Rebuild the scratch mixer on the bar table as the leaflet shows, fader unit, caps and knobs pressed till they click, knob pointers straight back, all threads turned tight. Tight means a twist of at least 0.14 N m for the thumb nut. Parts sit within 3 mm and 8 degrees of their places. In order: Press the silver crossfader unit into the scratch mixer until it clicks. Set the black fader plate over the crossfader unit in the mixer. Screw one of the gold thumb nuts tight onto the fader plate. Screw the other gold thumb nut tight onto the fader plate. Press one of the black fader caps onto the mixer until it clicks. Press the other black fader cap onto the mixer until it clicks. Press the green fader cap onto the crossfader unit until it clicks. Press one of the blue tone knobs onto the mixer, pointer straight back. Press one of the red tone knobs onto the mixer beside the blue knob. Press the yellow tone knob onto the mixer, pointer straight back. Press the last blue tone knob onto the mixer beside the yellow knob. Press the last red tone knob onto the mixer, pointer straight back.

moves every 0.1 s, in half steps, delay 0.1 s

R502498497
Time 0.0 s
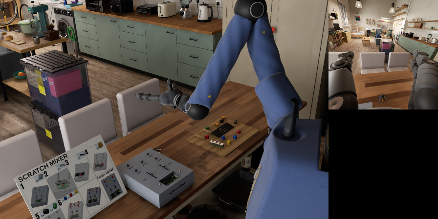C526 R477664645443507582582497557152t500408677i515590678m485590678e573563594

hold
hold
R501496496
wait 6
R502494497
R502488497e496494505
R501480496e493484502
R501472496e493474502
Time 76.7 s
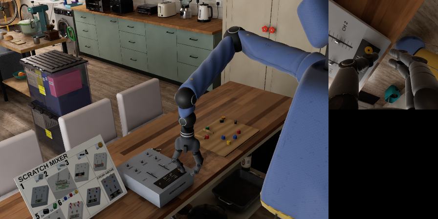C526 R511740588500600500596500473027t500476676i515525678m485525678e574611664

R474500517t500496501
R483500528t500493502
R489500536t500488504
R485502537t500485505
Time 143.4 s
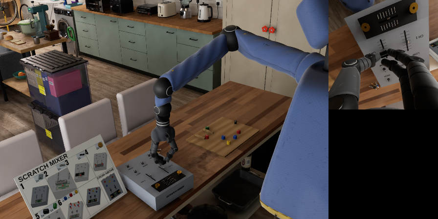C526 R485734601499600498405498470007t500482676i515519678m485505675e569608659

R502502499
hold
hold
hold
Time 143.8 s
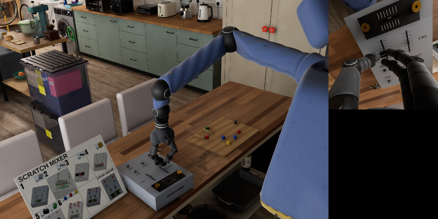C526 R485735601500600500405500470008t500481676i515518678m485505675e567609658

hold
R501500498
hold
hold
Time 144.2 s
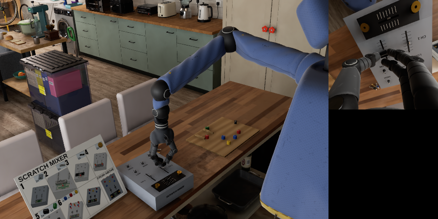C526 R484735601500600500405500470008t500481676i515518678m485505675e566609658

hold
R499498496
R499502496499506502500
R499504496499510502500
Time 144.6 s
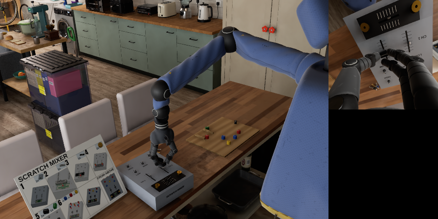C526 R484736601499600499404499471008t500481676i515518678m485505675e567610658

R501506496
R499508496
R499508498
R501506498502502501500
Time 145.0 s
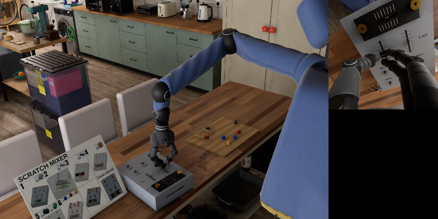C526 R484738600499600499403499474008t500481676i515518678m485505675e567611658

R501506498
R501506496
R501504496
hold
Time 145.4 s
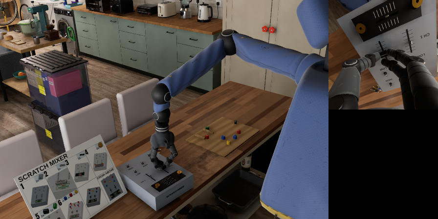C526 R484739601499600500403499475008t500481676i515518678m485505675e566612658

hold
R499498498
R499502498t500511496i500488496m500496499
R501504498t500518492i500482493m500491496
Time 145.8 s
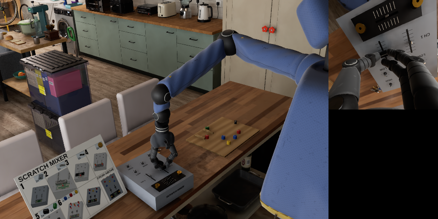C526 R484740601499600500403499475008t500481676i515518678m485505675e566613658

R501504498t500519492m500491496
R501508498t500519492i500480493m500493497
R499510498t500518492i500480492e498502499
R499510498500500500500i500479492e498506499
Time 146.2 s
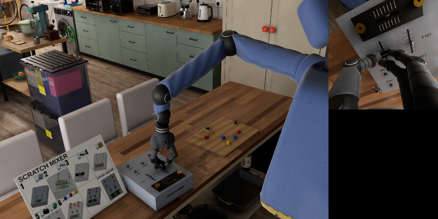C526 R484740601499600500403499475002t500484676i515519678m485497672e566613658

Re498510499
R499508498
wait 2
R499506498t500509497i500489497m500499500
R499504498t500501500i500499500m500499500
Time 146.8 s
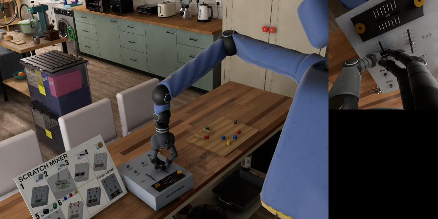C526 R485741601499600499403499475002t500484675i515519678m485497673e566613658

R499502498t500498500i500501500m500502500
R499500496t500498500i500503500m500503500
R499498496t500497500i500504500m500505500
R499494496t500493500i500507500m500514502
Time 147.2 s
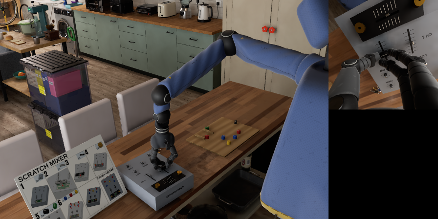C526 R484741601499600500403499475007t500481676i515521678m485499673e566613658

R501478496t500492500i500504500m500519504
R501460496499500502500i500500499m500518504
R503450497498500508500t500500501m500513503
R506448502494500515500i500498500e550476529
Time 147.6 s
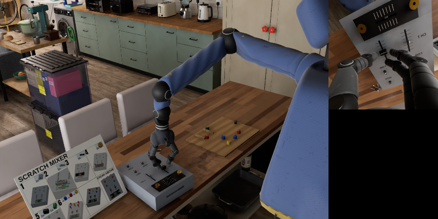C526 R484734600496600499403496475026t500473676i515525678m485519677e569610660

R513454512491498524500m500504501e584474548
R523462521488496532500e617494564
R536472534488496534500e640522571
R543486546490494535500m500501501e655536569
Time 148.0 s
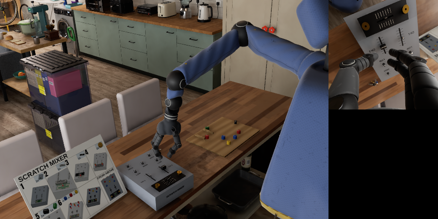C526 R488726605476597491407474474025t500475677i515524678m485523678e592607673

R547494552494494534500
R552496555497494532500
R555500560501494532500e660548537
R556502563504494530500e665544526
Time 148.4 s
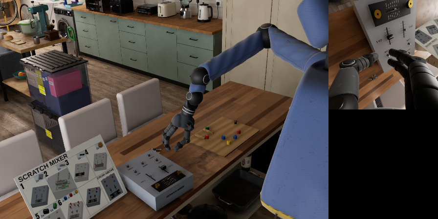C526 R497725616457589487416455471025t500475677i515524678m485523678e616613682

R558500563503494530500e666548516
R562500566507494531500e671552507
R561498568509496532500e668546496
R565506567511498533500e666550483
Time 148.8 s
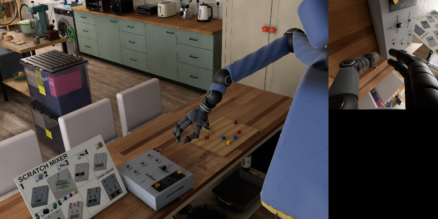C526 R510725631438578488429439465025t500475677i515524678m485523678e651622686

R568500574517498534500
R572500580519498533500
R580502589524500526500
R587500599530502517500e628508455
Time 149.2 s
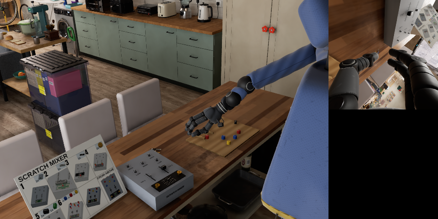C526 R527726651421562497446430454025t500475677i515524678m485523678e693632679

R591500602533502508500e616496455
R591498602531502501500e599494454
R589498602530502496500e588492455
R588496603529502492500e577488458
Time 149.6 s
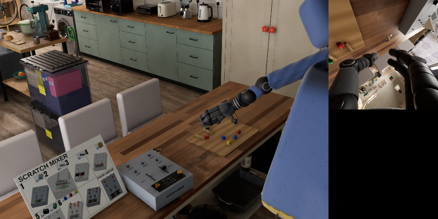C526 R544726672420559510448439441025t500475677i515524678m485523678e710631672

R588498603525502480500e558484467
R587496601520500466500
R584500602515498456500
R582506604509496450500
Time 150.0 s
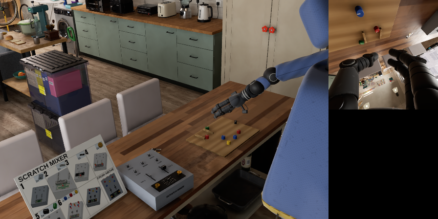C526 R566726699433571521439464430025t500475677i515524678m485523678e724627665

R581520606503496447500
R581532606499494448500e440480539
R577542598493492448500e422478544
R569548589488492448500e401482552
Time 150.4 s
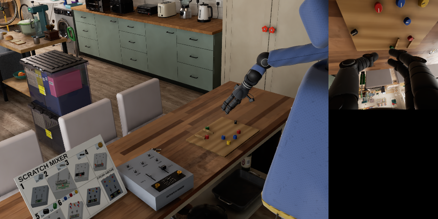C526 R584734722462591518434487426025t500475677i515524678m485523678e714623671

R552554570485494452500e382486554
R533554550480496454500
R515546527482498461500
R502542509486500469500
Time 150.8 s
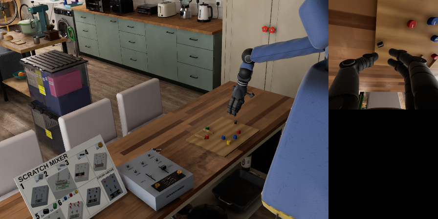C526 R594745734487599505436496424025t500475677i515524678m485523678e696621678

R499530498492500479500
R497518495
R502508494
R501500496
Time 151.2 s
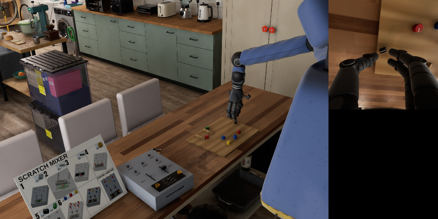C526 R594752734499600500436499423025t500475677i515524678m485523678e681622683

hold
hold
hold
hold
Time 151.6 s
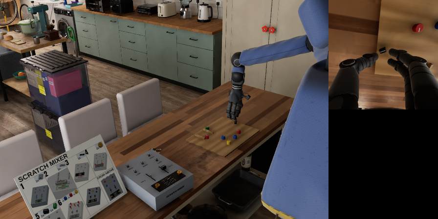C526 R594752734499600500436500424025t500475677i515524678m485523678e680622683

hold
R501494496
hold
hold
hold
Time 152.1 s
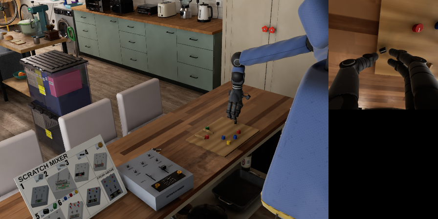C526 R594752734500600500436500424025t500475677i515524678m485523678e680622683

R499502498
R499506498
R501510498500498500500
R501512498
R501514496500498500500
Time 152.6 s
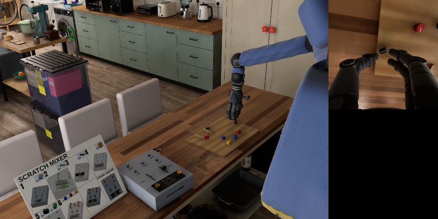C526 R594754735500600500436500423025t500475677i515524678m485523678e679623683

R499514496
R499514496
R499512498
R501506498
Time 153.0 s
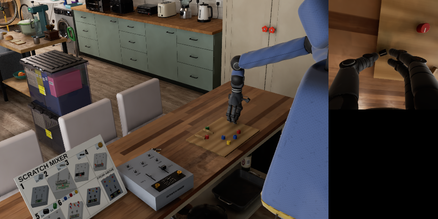C526 R594758735500600500437500423025t500475677i515524678m485523678e678625683

R501502496
R501500496
hold
hold
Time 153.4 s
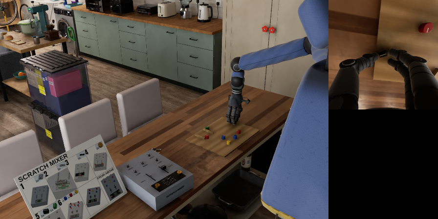C526 R594759735500600500437500423025t500475677i515524678m485523678e678626683

Rt500505500i500496500m500495500
Rt500506500i500495500m500494500
Rt500506500i500495500m500494500
Rt500506500i500495500m500494500
Rt500500499i500499500m500494500
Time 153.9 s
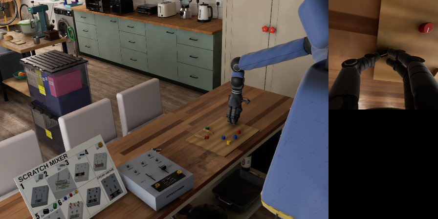C526 R594759735500600500437500423016t500481677i515520679m485518678e678626683

Rm500494499
Rm500494499
Rm500494500
hold
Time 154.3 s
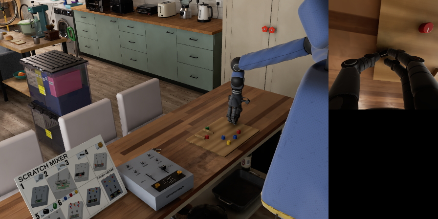C526 R594759735500600500437500423013t500480676i515520679m485511678e678626683

Rt500501500i500497499m500500499
Rt500504498i500495498m500499498
Rt500507498i500493498m500498498
Rt500508498m500497499
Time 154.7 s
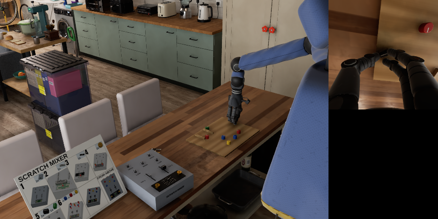C526 R594759735500600500437500423010t500480676i515519678m485508677e678626683

Ri500493498
Rt500506498i500492497
Ri500491497m500498500
hold
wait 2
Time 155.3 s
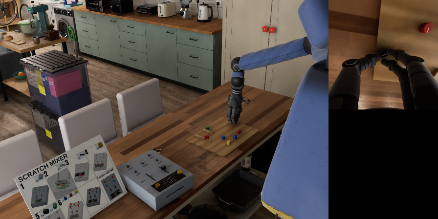C526 R594759735500600500437500423007t500482676i515519678m485504676e678626683

hold
R501492496
R501474496
R501454496
R501436496505500506500e527478493
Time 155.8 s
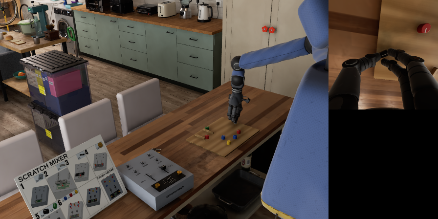C526 R594755735499600500437500423007t500482676i515519678m485504676e680624683

R500428494509498513500
R500424487515496525500
R492424477521492533500
R477422460527482537500
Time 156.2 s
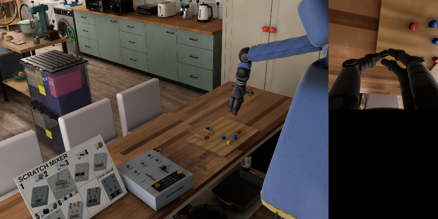C526 R593741733486599509438498421007t500482676i515519678m485504676e693621679

R458428439528472538500
R439442417530464538500
R424456404532458539500
R420476397535456538500
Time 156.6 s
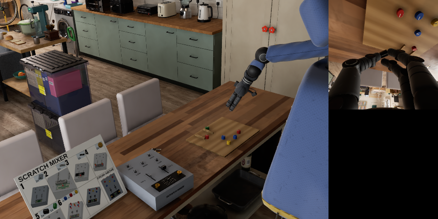C526 R582728719457588522458502409007t500483676i515519678m485504676e716623669

R418490396537456538500
R418498396535458536500
R419500394534458533500e504516499
R419500394530458524500e480512513
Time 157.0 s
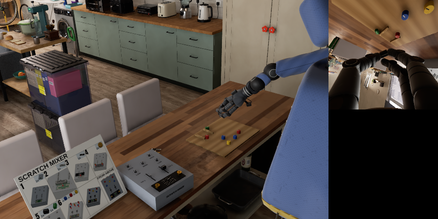C526 R562726694428565523489522403007t500483676i515519678m485504676e724627665

R416498398526460512500e457510527
R414500395522460502500e442508535
R412500397521460498500e430506540
R414500397521460498500e419502541
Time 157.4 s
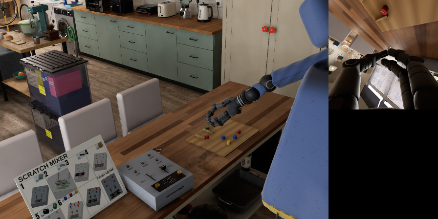C526 R543725672420559510517539409007t500483676i515519678m485504676e711629672

R416498398521460500500e416504538
R416496398521462500500e412504536
R416496398521462500500e402500536
R416496398523460499500
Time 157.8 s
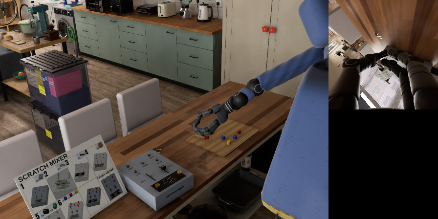C526 R525726650419559496542552426007t500483676i515519678m485504676e690629680

R415496400522460496500
R415496400522462488500e382512525
R416494402523462478500e365524518
R426494411523466473500e354504513
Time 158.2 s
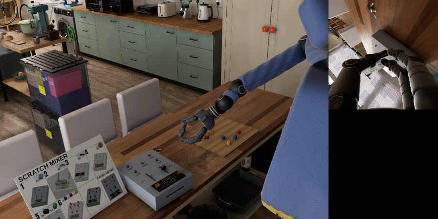C526 R509726631426565485562559448007t500483676i515519678m485504676e670630685

R437494425521472473500e350470507
R443494431521472473500e346448500
R444492435518474474500e343442489
R447494434518474474500e346442477
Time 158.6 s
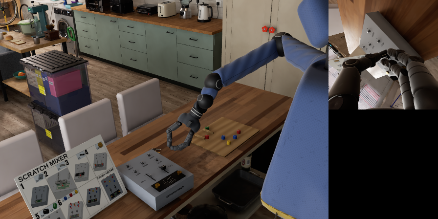C526 R494725613446582481583550476007t500483676i515519678m485504676e628623684

R446496436520472475500e349446468
R445498438519472477500e347448454
R446504436518474476500
R448506437518474476500
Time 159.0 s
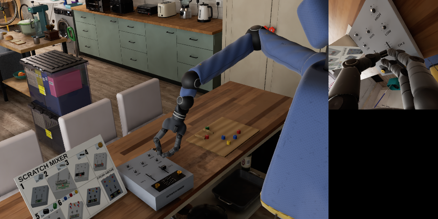C526 R484726601462591483592538498007t500483676i515519678m485504676e603614678

R451510440519474477500
R456514445520476475500
R459518450519478472500
R463522456518482474500
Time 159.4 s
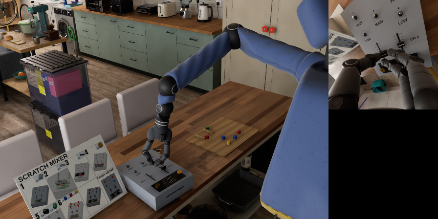C526 R474729589483598490596519520007t500483676i515519678m485504676e573606662

R474528467516488475500
R485526479513492479500
R495518490e456498458
R501512498503500497500e484502485
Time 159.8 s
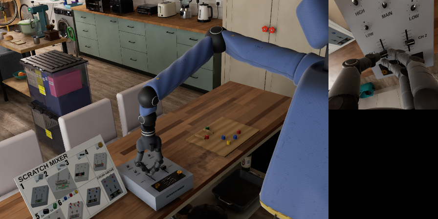C526 R469735584500600499595501530007t500483676i515519678m485504676e551604644

hold
R501500498502500501500
hold
R499498496
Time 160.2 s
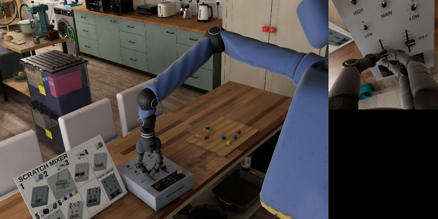C526 R470736584500600500595500530007t500483676i515519678m485504676e549604642

hold
hold
hold
R501498498
hold
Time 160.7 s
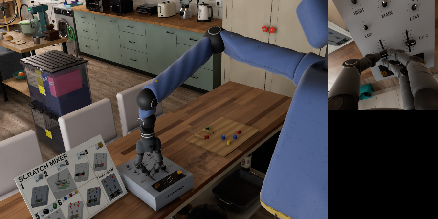C526 R470736584500600500595500530007t500483676i515519678m485504676e549604641

hold
hold
R497500495504504493500
R495504494508510486500
R494506492510508488500
